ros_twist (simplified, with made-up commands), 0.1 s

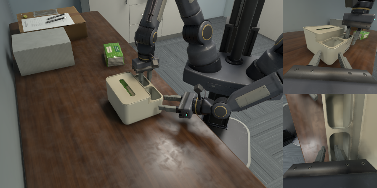R 306 -376 64, 0 0 -100, 73 -69 0, 29. L 417 -259 63, -6 -98 -21, -100 6 0, 55. Camera 1136 -117 685, -74 -25 -62, -32 95 1

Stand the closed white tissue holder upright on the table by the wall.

right_twist: {linear: {x: 0.000, y: 0.000, z: 0.000}, angular: {x: 0.00, y: 0.00, z: 0.00}}
right_gripper: {position: 0.022}
left_twist: {linear: {x: 0.000, y: 0.000, z: 0.000}, angular: {x: 0.00, y: 0.00, z: 0.00}}
left_gripper: {position: 0.048}
